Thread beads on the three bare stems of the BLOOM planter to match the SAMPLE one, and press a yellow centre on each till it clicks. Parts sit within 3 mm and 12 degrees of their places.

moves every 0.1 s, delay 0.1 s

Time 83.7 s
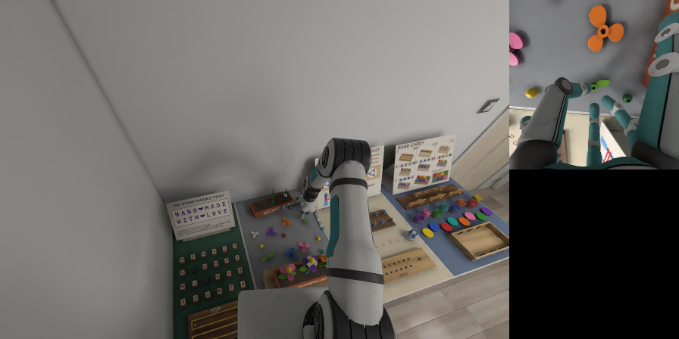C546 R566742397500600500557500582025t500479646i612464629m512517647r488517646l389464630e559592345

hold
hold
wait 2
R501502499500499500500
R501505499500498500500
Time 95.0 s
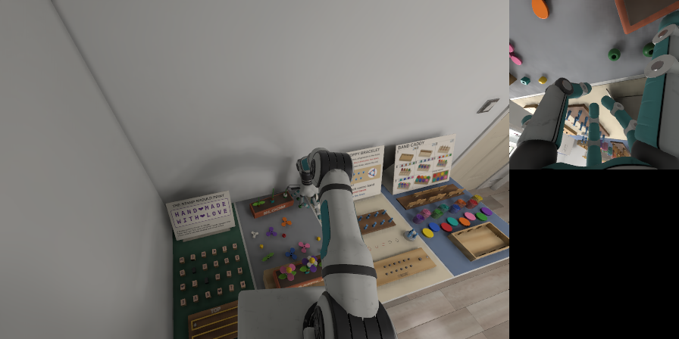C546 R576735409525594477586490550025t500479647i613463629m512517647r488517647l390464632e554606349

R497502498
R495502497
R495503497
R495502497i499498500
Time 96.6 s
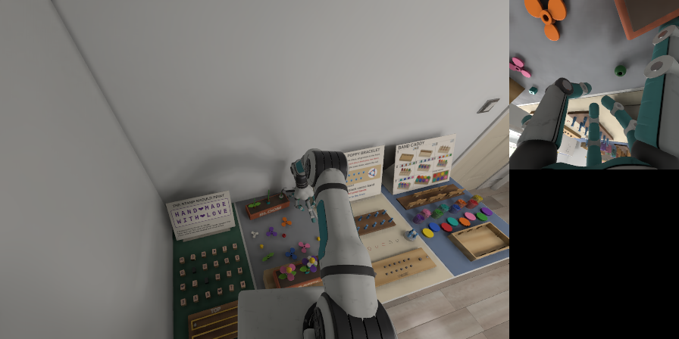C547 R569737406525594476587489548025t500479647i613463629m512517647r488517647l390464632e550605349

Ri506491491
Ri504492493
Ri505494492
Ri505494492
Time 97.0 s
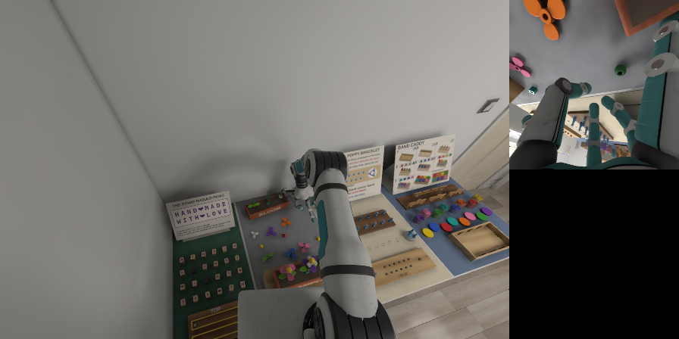C547 R569737406525594476587489548025t500479647i613460628m512517647r488517647l390464632e550605349

R498498499i505495493
R502497500
R505494501i505496493
R505484501i505497493
R504477501i504499495
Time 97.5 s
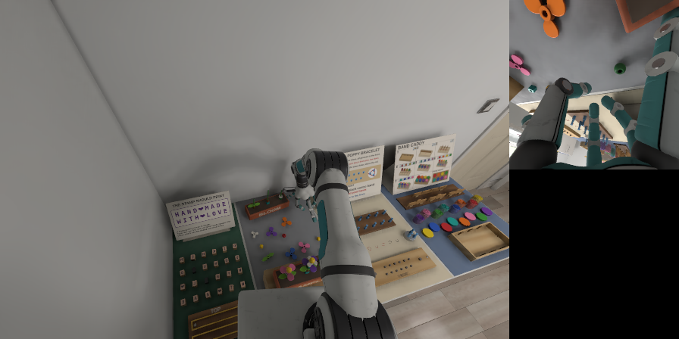C547 R571735407525594476587489549025t500479647i615457625m512517647r488517647l390464632e551603349

R502483500i502503499
R501494499i500505502
hold
Ri499503502
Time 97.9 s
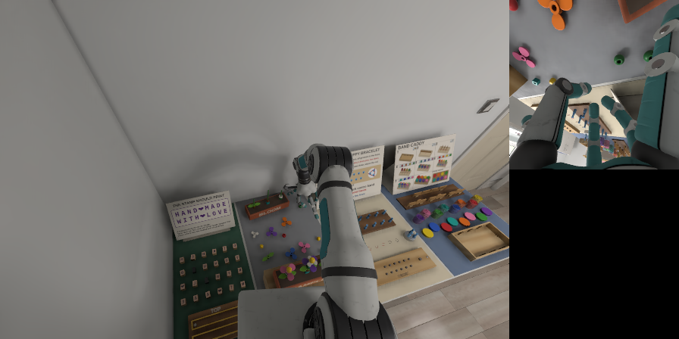C546 R571730407525594477586490550025t500479647i614461627m512517647r488517647l390464632e552600348

Ri498502502
hold
hold
R501486499t500498500m502502500r499502500
R501472499
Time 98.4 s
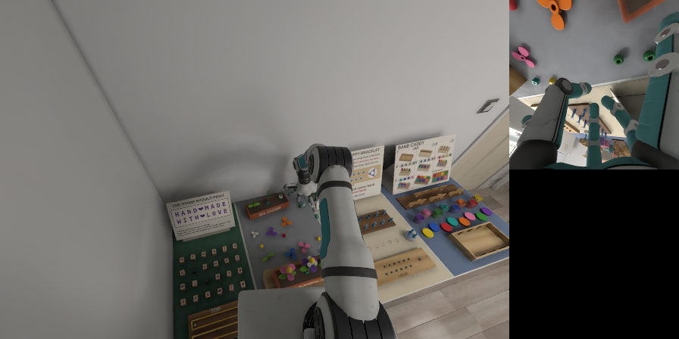C547 R571729407525594477586490550025t500479647i612464629m512517647r488517647l390464632e552598348

R500459499t500498500
R499453499499499500500
R494462497500494500500
R489477495501489501500
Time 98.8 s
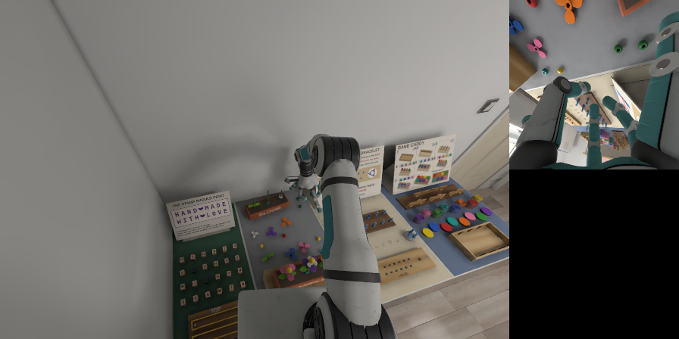C546 R571713408525594477586490550029t500477647i612464629m513519647r487519647l390464632e551588345

R485487495501485502500
R483491495501483502500
R483492495501482503500
R483491496501482503500
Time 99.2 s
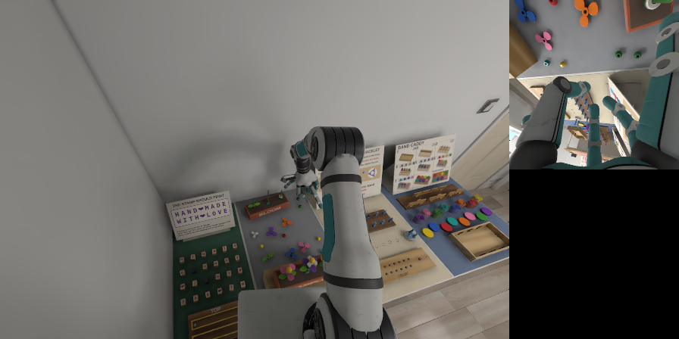C546 R564706406527595485571491570030t500477647i612464629m514519647r487519647l390464632e547576339

R484491496501483503500
R484491496501483503500
R484490497501482503500
R485489499501482503500
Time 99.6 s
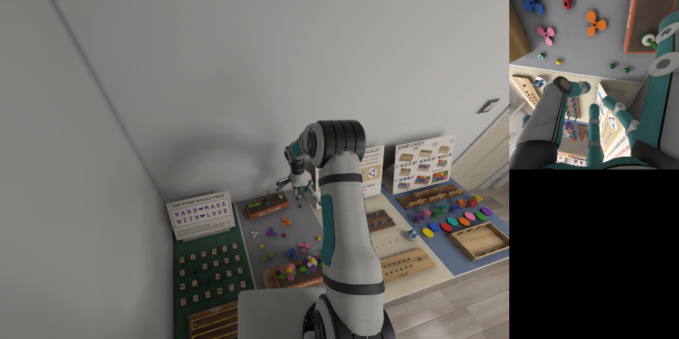C546 R556702405526597494550492586030t500477647i612464629m514519647r487519647l390464632e543569335

R485489500500483503500
R485489500500483503500
R485489501500482503500
R486489502500482503500
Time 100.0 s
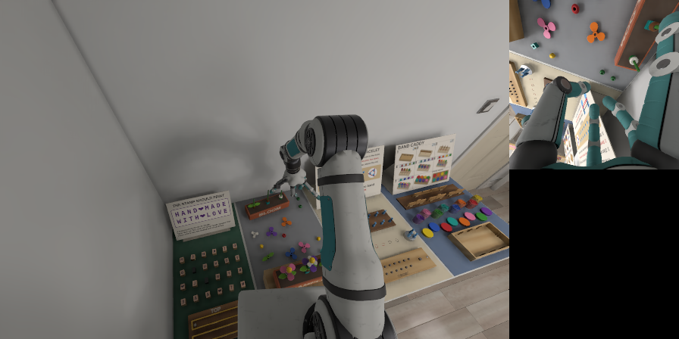C546 R549698405522598501525493597030t500477647i612464629m514519647r487519647l390464632e541565331

R487488505499483503500
R488489507499483503500
R489491510499482503500
R492494513499482503500
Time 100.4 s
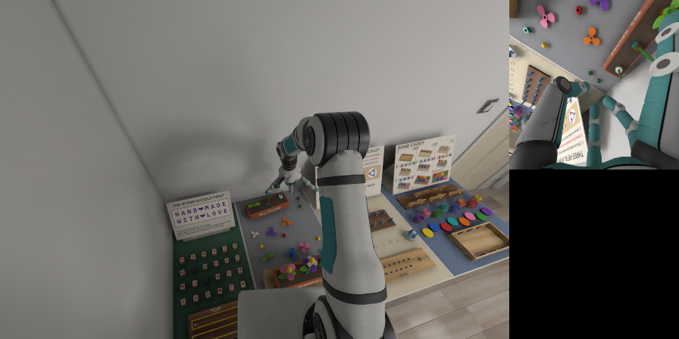C546 R543693408517598506498495600030t500477647i612464629m514519647r487519647l390464632e540563330

R497500515499483503500
R502506515499483503500
R506510513498482503500
R508512511498482503500
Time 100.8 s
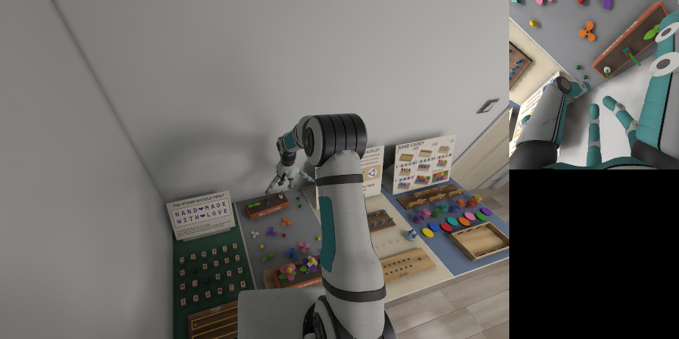C546 R542695415511599507471496596030t500477647i612464629m514519647r487519647l390465632e541567333

R509513509499483503500
R509514508499483502500
R509514507498482502500
R509514507498482502500
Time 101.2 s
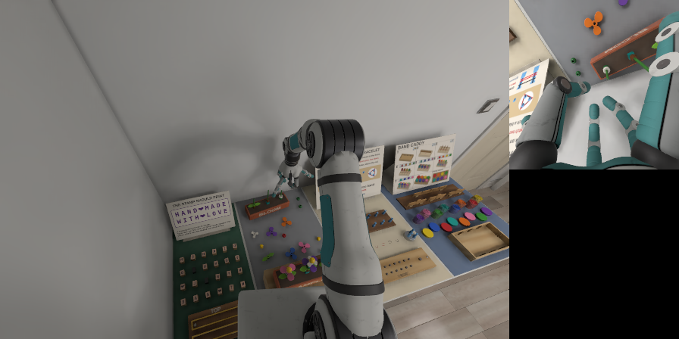C546 R545701420506600506447498585030t500477647i612464629m514519647r487519647l390465632e544574338

R509515506498482502500
R509515505498482502500
R510515505498483501500
R510515505498483501500
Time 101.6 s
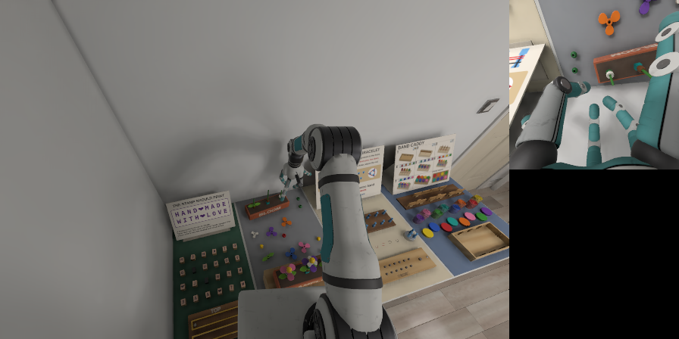C546 R549708422501600503426499567030t500477647i612464629m514519647r487519647l390465632e547581342

R510517505498482501500
R511519505498483501500
R516529507499490500500
R521540509500497500500
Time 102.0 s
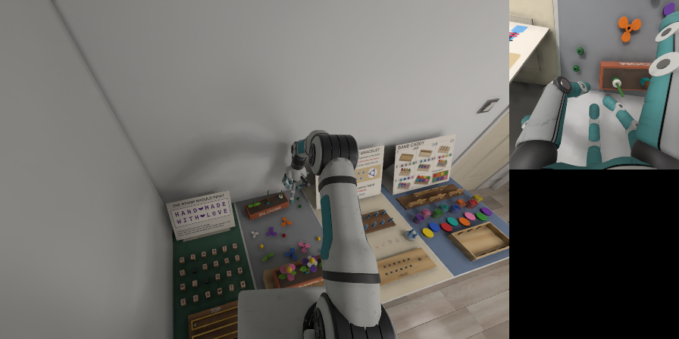C546 R553717425500600500411500546030t500477647i612464629m514519647r487519647l390465632e551592346

R523546508
R523545507
R518537505
R512527503
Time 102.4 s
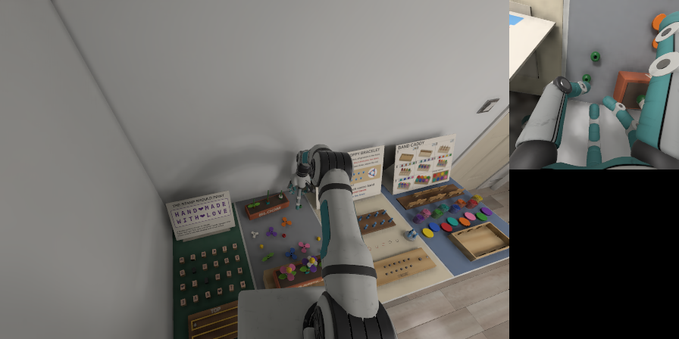C547 R563737429500600499411500545030t500477647i612464629m514519647r487519647l390465632e555612350

R506514501
hold
hold
hold
